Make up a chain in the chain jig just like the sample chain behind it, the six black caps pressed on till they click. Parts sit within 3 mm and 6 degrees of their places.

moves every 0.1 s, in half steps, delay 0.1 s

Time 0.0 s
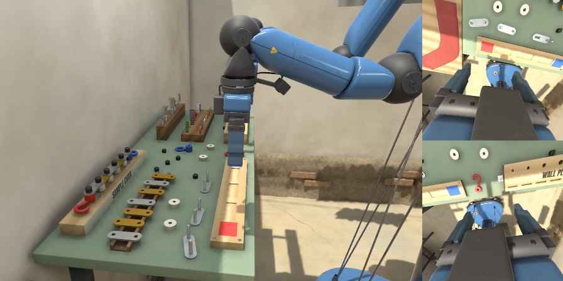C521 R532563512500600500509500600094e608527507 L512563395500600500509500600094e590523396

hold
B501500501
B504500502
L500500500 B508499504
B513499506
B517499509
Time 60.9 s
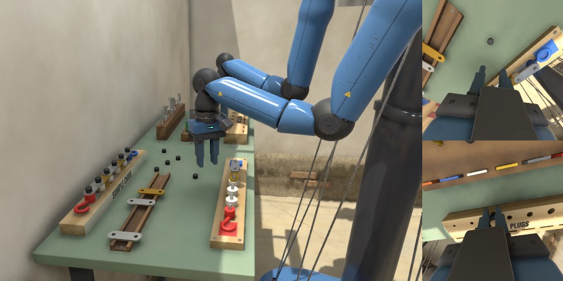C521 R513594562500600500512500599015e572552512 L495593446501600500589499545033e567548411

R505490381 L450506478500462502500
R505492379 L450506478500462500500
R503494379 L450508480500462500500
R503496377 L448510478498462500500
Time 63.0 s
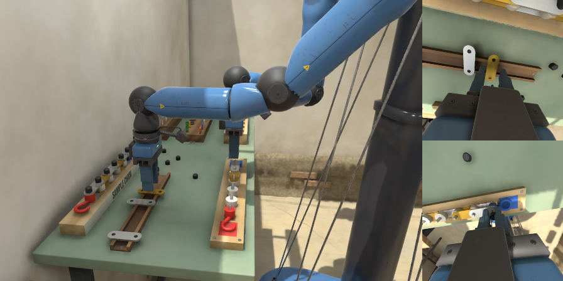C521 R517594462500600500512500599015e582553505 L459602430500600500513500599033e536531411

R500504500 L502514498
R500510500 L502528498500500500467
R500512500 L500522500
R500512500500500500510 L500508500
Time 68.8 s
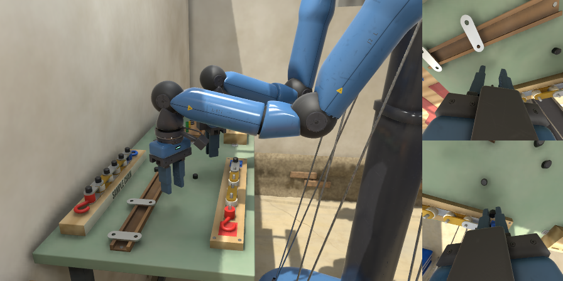C521 R503594462499600500462499592015e571552499 L473597417501600500557500582033e554544404

R569498433 L412522499500432502500
R551504452 L436518499500450502500
R532506470 L462512499500470502500
R517504485 L484508499500486502500
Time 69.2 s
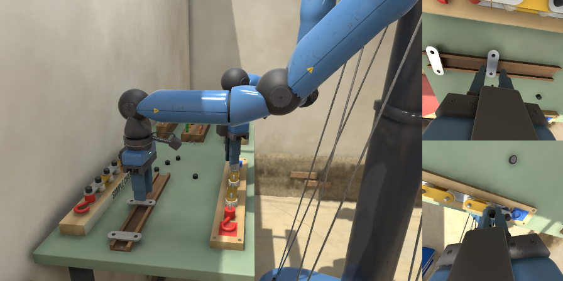C521 R516594450500600500462500592015e576553500 L456601416501600500516500599033e535532406

L496502500
hold
L500500500500500500500
hold
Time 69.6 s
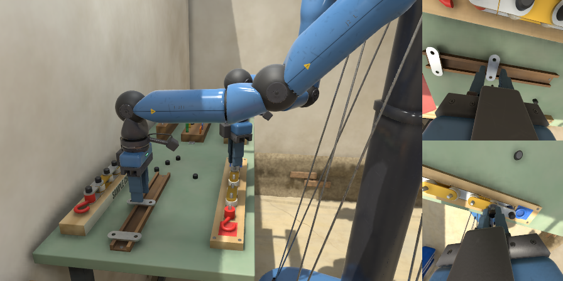C521 R517594449500600500462500592015e576553500 L455602416500600500512500599033e533530406

hold
R498506500 L502516500
R498510498 L502528500500500500467
R500512498 L502522500
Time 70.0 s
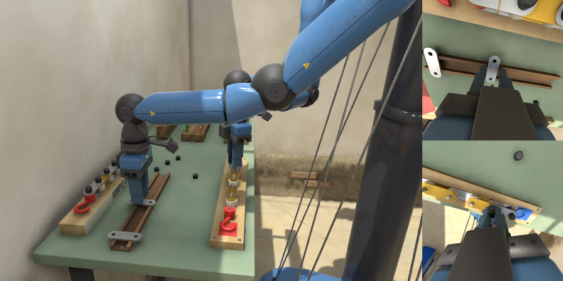C521 R517595449500600500462500592015e576553500 L455605416500600500512500599033e532529406

R500510500500500500510 L498508500
R500510500500500500509
R500510500
R500506500
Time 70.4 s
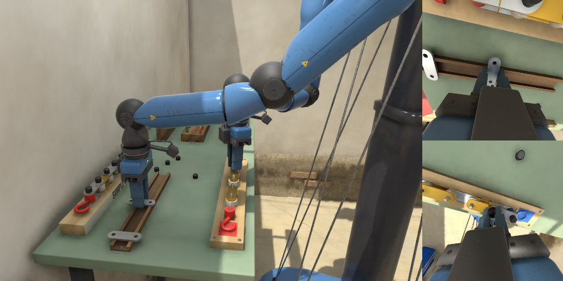C521 R517597449500600500462500592017e576553500 L455606416500600500512500599024e531528406

hold
hold
hold
R500496500 L502496500
R500490500 L506490502500504500500
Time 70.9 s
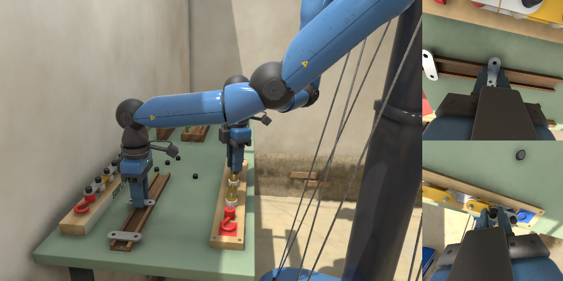C521 R517598449500600500462500592024e576553501 L455606416500600500512500599024e531528406

R498478502 L520478504500514500500
R493470509500500500503 L539468509500528500500
R476474522 L563464515500548500500
R457484539 L586466520500564500500
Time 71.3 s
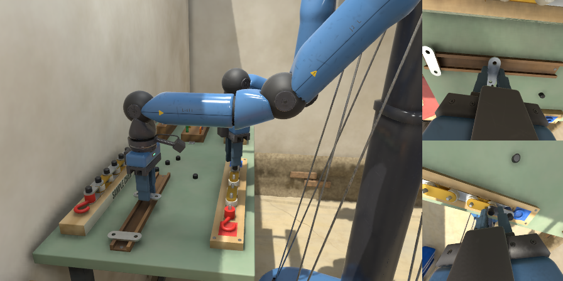C521 R515593450500600500461500592024e576553500 L461601418500600500528500596024e538534406

R436494559 L596472523500570500500
R421504572 L598478525500574498500
R416512578 L598482525500576498500
R414516579 L600486523500576498500
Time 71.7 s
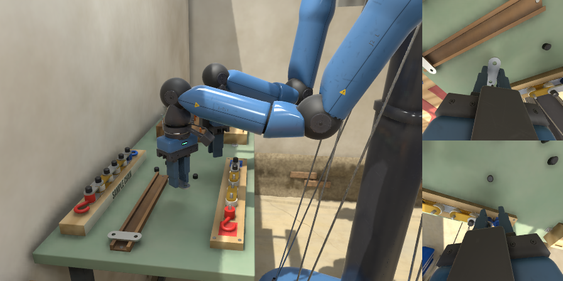C521 R500592464500600499462501592027e571552499 L482595423499600500573500568024e557545405

R412522579 L600490523500576498500
R414526579 L600492523500576498500
R419526574 L594498521500570498500
R427526568 L584506520500562500500
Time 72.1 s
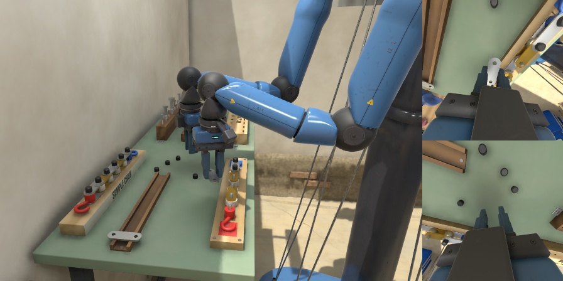C521 R481598481501600499462501592027e560550499 L503593428500600500598500518024e575551403

R445522548 L559508516500546500500
R466516529 L537508509500528498500
R485510513 L516506503500514498500
L504502500
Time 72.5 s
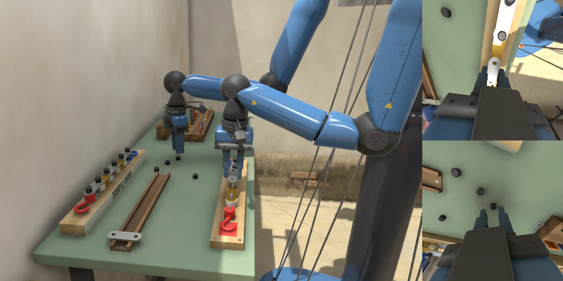C521 R471602490500600500462500592027e550548501 L515594431500600500599500487024e586553400

hold
hold
R500512498 L500504500
R502526498 L500510500
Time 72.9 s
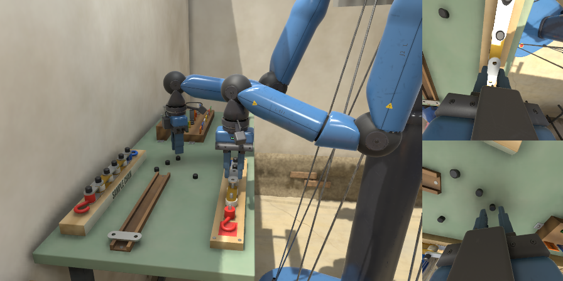C521 R471602490500600500462500592027e550548501 L515595430500600500599500487024e587553400

R502532500 L502512500
R500530500500498500473 L500512500
R500518500 L500512500
R500506500 L500514500500500500510
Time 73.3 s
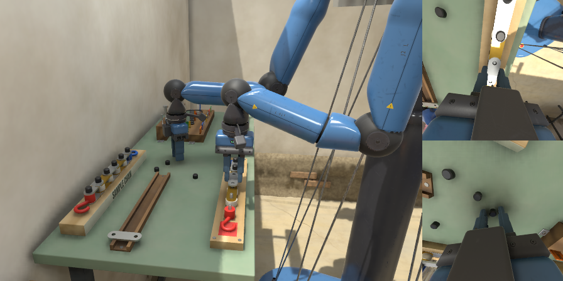C521 R471609490500600500461500592027e550548501 L515597430500600500599500487024e587553400

L502510500500500500509
L500506500
hold
hold
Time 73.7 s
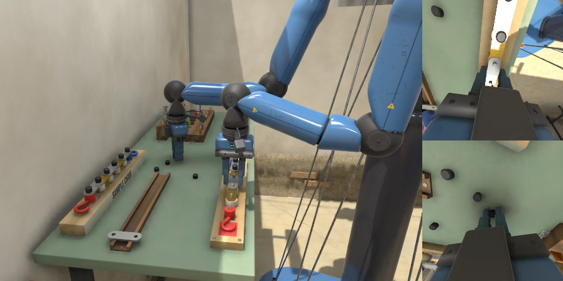C521 R471609490500600500461500592015e550548501 L515600430500600500599500487034e588553400

R500496498
R502490496
R511478485 L502496500
R522468470 L502490500
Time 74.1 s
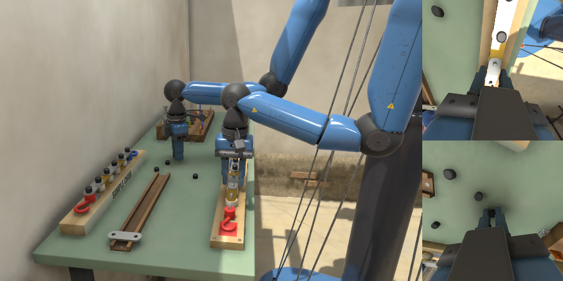C521 R471608489500600500461500592015e550548500 L515599430500600500599500487033e587553400

R534466449 L498480498500498500500
R543470433 L491472493500494500500
R549476424 L472474478500480500500
R550478420 L451480462500464500500
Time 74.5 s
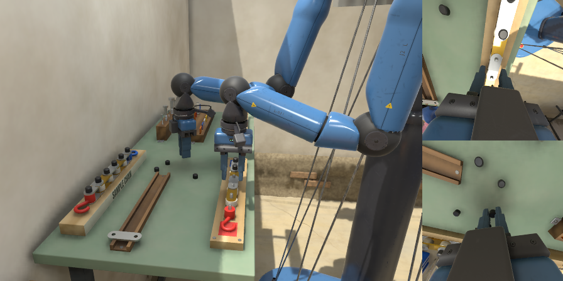C521 R479601477500600500461500592015e556549498 L513595429500600500600500491033e586553400

R550480420 L428490445500448500500
R550482420 L411496432500436500500
R550486420 L402502427500430500500
R550486420 L402508425498428500500
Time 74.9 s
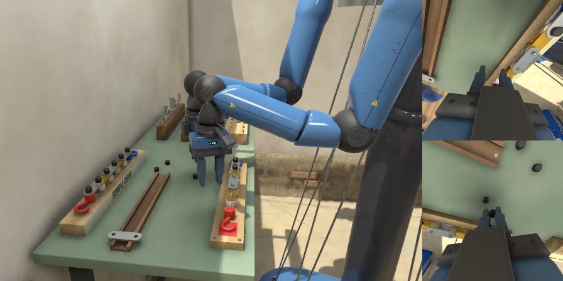C521 R491597460500600500461500592015e561550495 L497593416501600500595499533033e575551401

R550486422 L404512425498428502500
R552488420 L402514427498428502500
R552490420 L402518427500428500500
R550492422 L402520425500428502500
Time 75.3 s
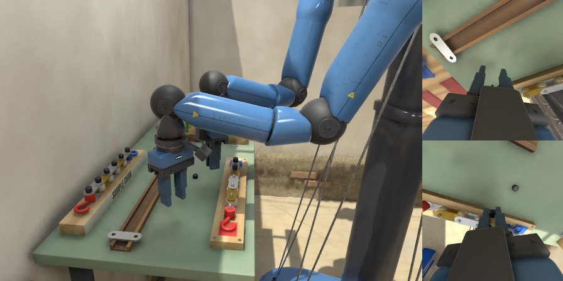C521 R502594442500600500461500592015e564550491 L475596400501600500563499577033e557545399

R547496426 L409520431498434502500
R541498433 L419520440498440500500
R530502452 L441516456500456502500
R520504472 L464512473500474502500
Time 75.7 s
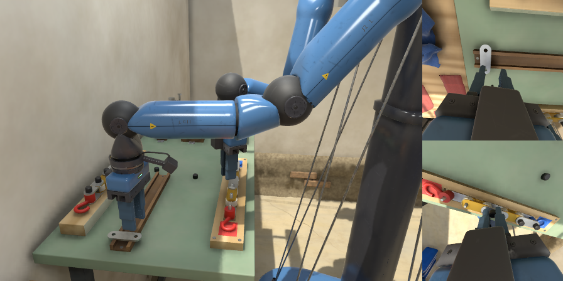C521 R512593426500600500461500592015e564549486 L456601385501600500520499598033e537533393

R511504489 L485506489498488502500
R504500498 L496500498
hold
L500500502500500500500
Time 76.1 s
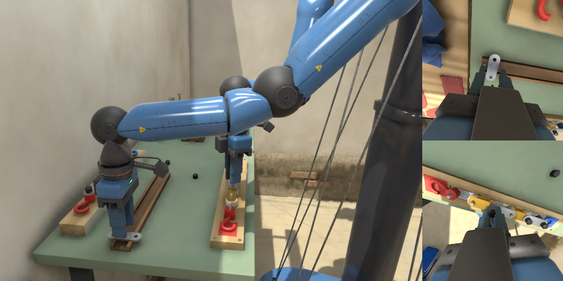C521 R514594424500600500461500592015e564549485 L453602383500600500512500599033e531528391

hold
hold
R500504500 L500514500
R500510500 L500528500500502500467
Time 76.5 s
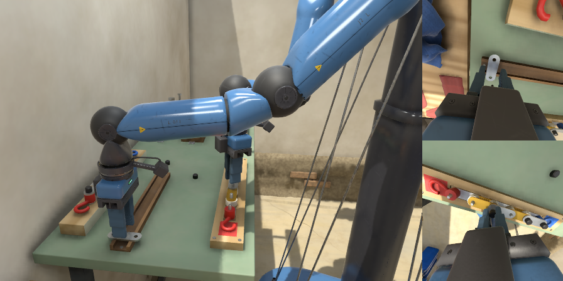C521 R514594424500600500461500592015e564549485 L453602383500600500512500599033e531528391

R500512500 L500522500
R500510500500500500510 L500508500
R500510500500500500509
R500510500 L502500500
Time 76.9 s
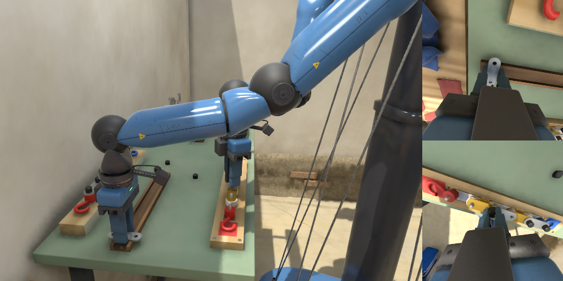C521 R514596424500600500461500592015e564549485 L453606383500600500513500599024e530527391

hold
hold
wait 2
R502496500 L500496500
R500490500 L504490502500502500500
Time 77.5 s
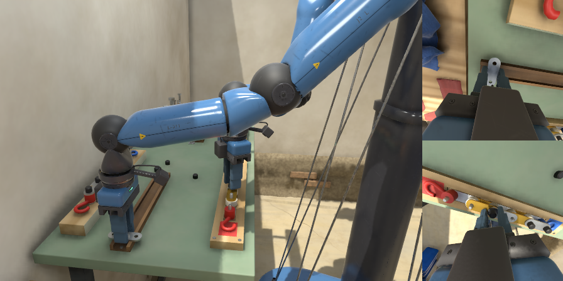C521 R514598424500600500461500592024e565549485 L453606383500600500513500599024e530527391

R498480502 L515478507500512500500
R493472509500500500503 L531470512500524500500
R478476528 L554466520500540500500
R461484545 L572468527500552500500
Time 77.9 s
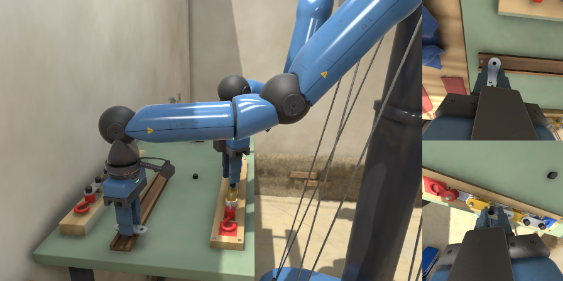C521 R512593425500600500461500592024e564549485 L458601385500600500526500597024e535532392

R443494566 L579474532500560500500
R428500582 L581480534500562498500
R422508588 L581484532500564498500
R420512590 L583486532500564498500
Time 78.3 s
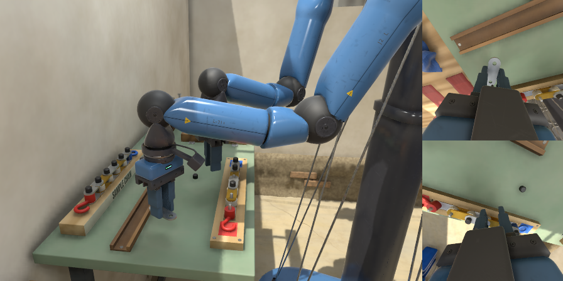C521 R499592441500600500461501592027e561549488 L475596391500600500566500576024e553543395

R420514590 L583488532500564498500
R420516590 L583488532500564500500
R418518588 L583492532500564500500
R420522588 L581496532500562498500
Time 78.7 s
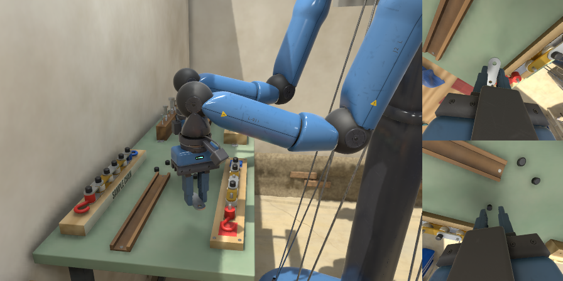C521 R481596461501600499461501592027e554548492 L493593398499600500593501536024e570550398

R424524584 L576502530500558498500
R431524575 L568506527502552498500
R452518554 L550508518502538500500
R470512532 L529508512500524500500
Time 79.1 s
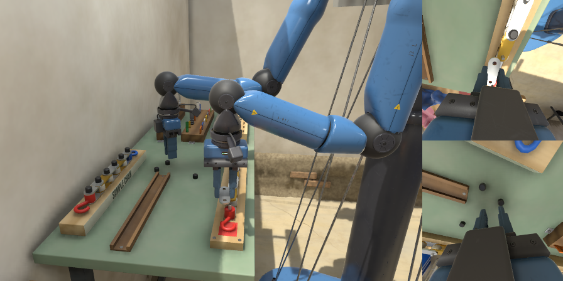C521 R466601478501600500461501592027e544545496 L509594405500600500600500495024e585553398

R485506515 L514504505
hold
hold
hold
R502514498 L500506502
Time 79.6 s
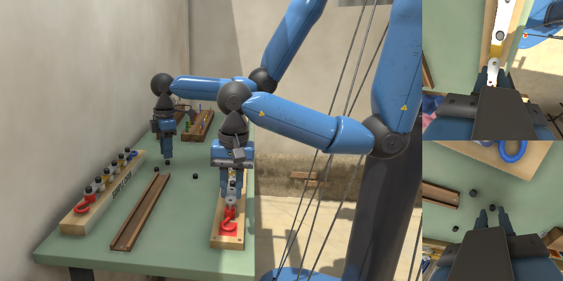C521 R463602481500600500461500592027e541543497 L512594406500600500599500488024e589553398

R502526498 L500510502
R502532500 L500512502
R502528500500502500473 L500510502
R500518500 L500512500
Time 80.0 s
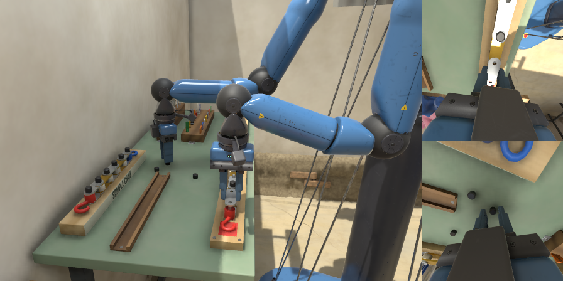C521 R463607481500600500461500592027e541543497 L512596406500600500599500488024e590553398

R500508500 L500514500500502500510
L500512500500502500509
L500506500
hold
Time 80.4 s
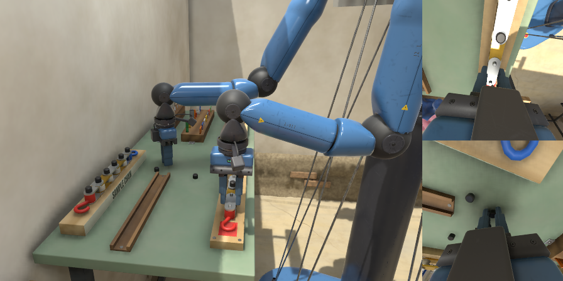C521 R463609481500600500462500592015e541543496 L512599406500600500599500487032e590553398

R500500500 L500500500
R502496500
R504490498
R517478485 L500496500500498500500
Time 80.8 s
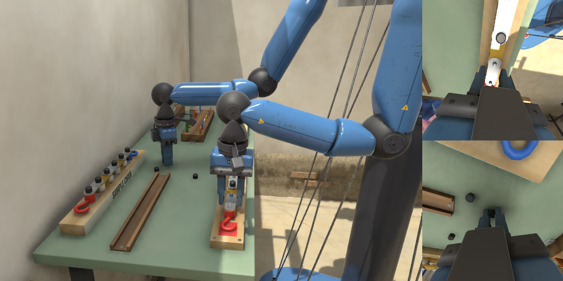C521 R463609481500600500462500592015e541543497 L512599406500600500599500487033e590553398

R534468471 L498490500500496500500
R557462454 L492478499500488500500
R572460439 L484468497500478500494
R581466430 L470472498500462500500
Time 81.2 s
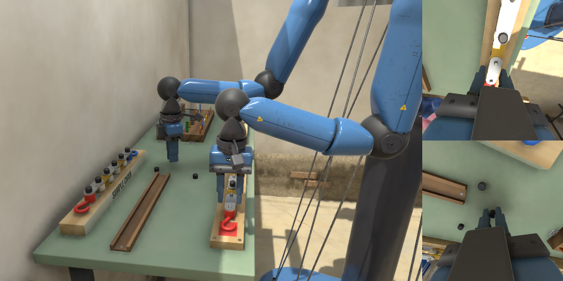C521 R470603475500600500462500592015e548546496 L511597406500600500600500491033e589553398

R587472427 L460482499500448500500
R587478427 L456490497500442500500
R587482427 L452494496500440500500
R587484427 L452498496500440500500
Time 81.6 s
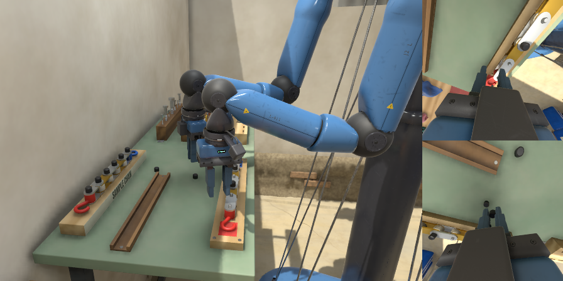C521 R489596459500600500462499592015e560550494 L503593405500600500596500527027e580552399

R585486426 L454500497500440502500
R581492430 L458502497500444502500
R574496438 L462502497500450500500
R555502456 L470504498500464500500
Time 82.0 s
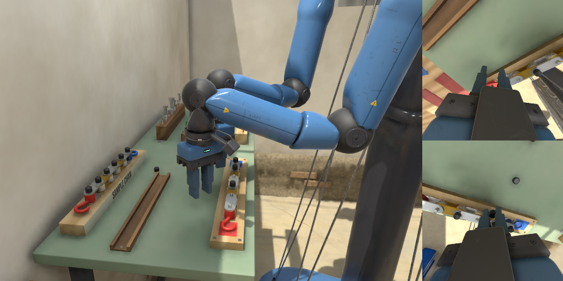C521 R507593443500600500462499592015e567551493 L492593405500600500575500566027e571550399

R532506474 L482504499500478500500
R513504487 L492502501500490500500
R504502496
hold
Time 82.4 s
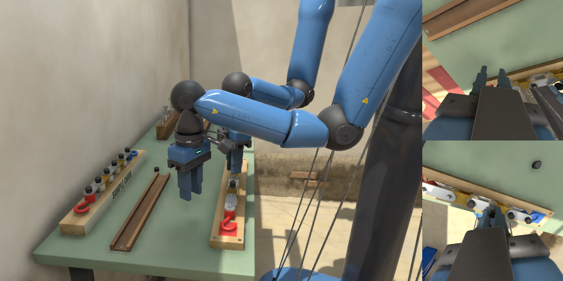C521 R516594437500600500462500592015e570552493 L488594404500600500561500580027e566549399

hold
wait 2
R498504498
R498510498
R500512500
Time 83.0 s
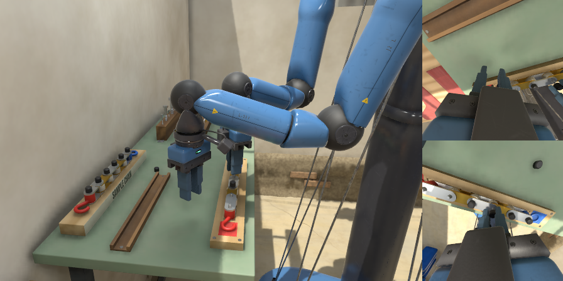C521 R515594436500600500462500592015e570552493 L488594404500600500561500579027e566549399

R500510500500500500510
R500510500500500500509
R500508500
hold
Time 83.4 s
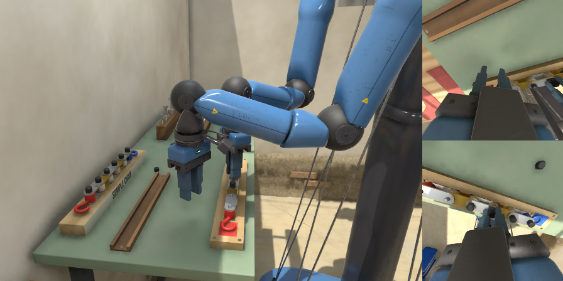C521 R515597436500600500462500592015e570552493 L488594404500600500561500579027e566549399

R500502500
hold
hold
R502494500
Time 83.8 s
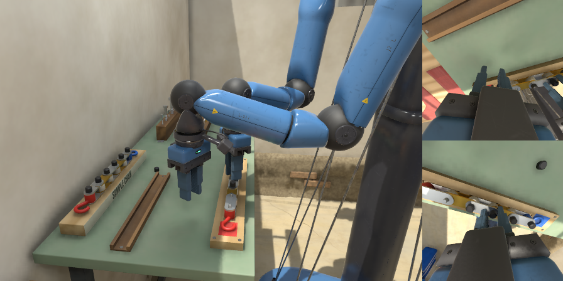C521 R515598436500600500462500592024e570552493 L488594404500600500561500579027e566549399

R500490500
R498480502
R493472509500500500497
R476476524
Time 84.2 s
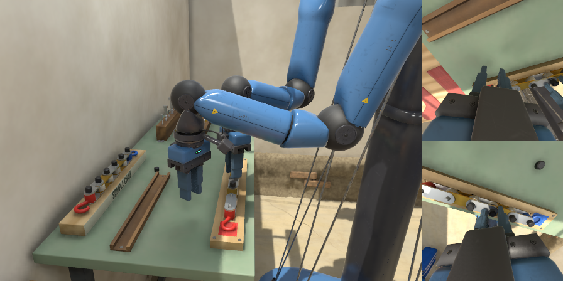C521 R515595437500600500462500592024e570552493 L488594404500600500561500579027e566549399

R455484541 L500500502
R436488563 L501498514
R421492576 L500496532
R416494582 L498498558
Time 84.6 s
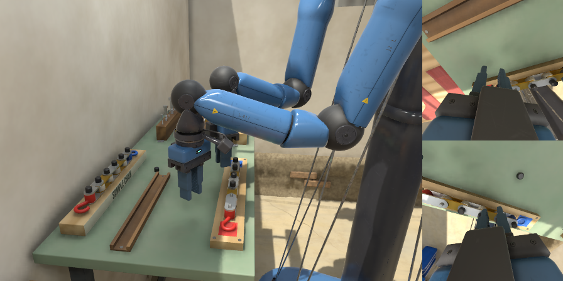C521 R506591445501600500462501592021e567551494 L488593405500600500561500579027e566549400

R414496585 L498502584
R414498585 L500506602
R414500585 L500510608
R414504585 L500516612
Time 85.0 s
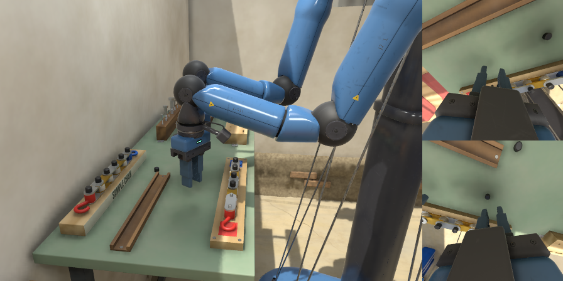C521 R487590463501600500462501592021e558550495 L488594423500600500561500579027e564548404

R414508583 L500520610
R420510578 L500524604
R429510569 L499526592
R448508550 L499522568
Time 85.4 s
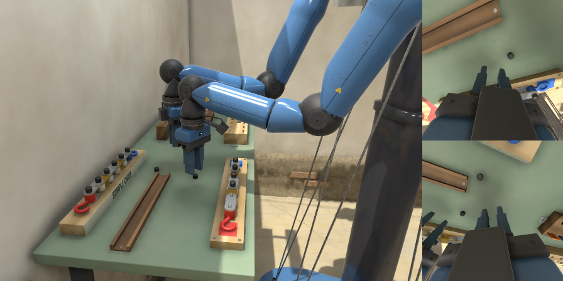C521 R469592481501600500462501592021e546546497 L488598447500600499561500579027e560545413

R468506530 L501514540
R487504513 L501506518
R496500502
hold
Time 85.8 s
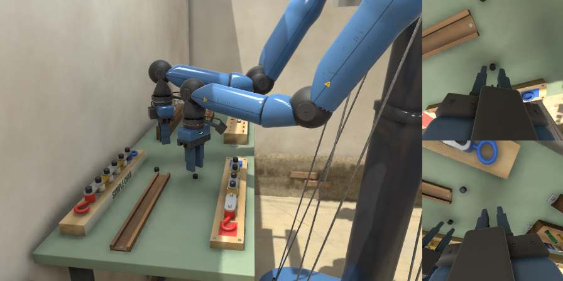C521 R460594489501600500462500592021e539543499 L487602457500600500561500579027e557543418

hold
hold
hold
L502514498
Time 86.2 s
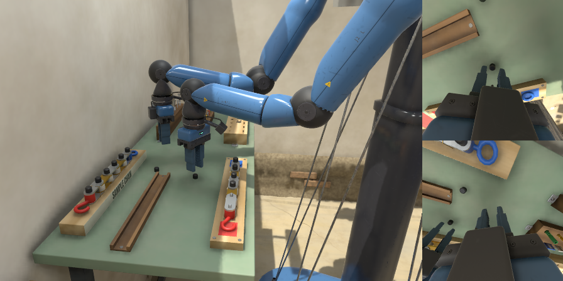C521 R460593489500600500462500592021e539543499 L487602457500600500561500579027e557543418

L502528498
L502532498
L502530500500498500473
L500520500
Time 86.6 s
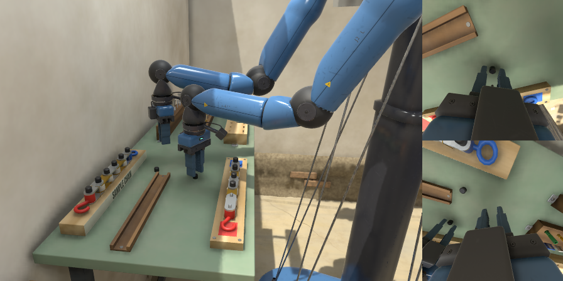C521 R460593489500600500462500592021e539543499 L488607457500600500561500579027e557543418

hold
L500500500
hold
hold
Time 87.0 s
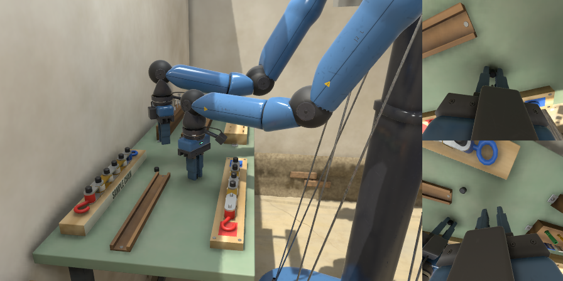C521 R460594489500600500462500592021e539543499 L488609457500600500560500580015e557543418

hold
L502496500
L504490496
L509478483
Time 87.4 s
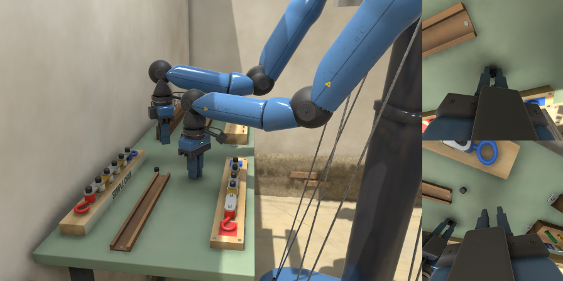C521 R460594489500600500462500592021e539543499 L488609457500600500560500580015e557543418

L517466465
L532454441
R502498498 L542444423
R499500488 L550448414
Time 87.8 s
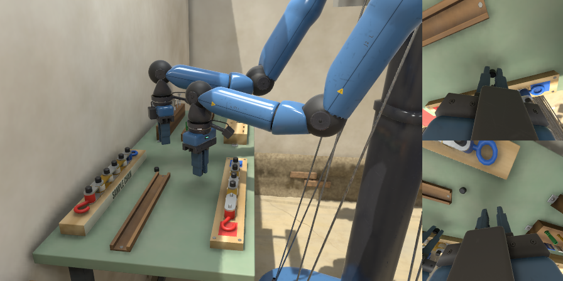C521 R460594489500600500462500592021e539543499 L493601447500600500560500580015e563546413

R496504476 L551458410
R491510457 L549468408
R485518439 L547478408
R483526431 L546494414
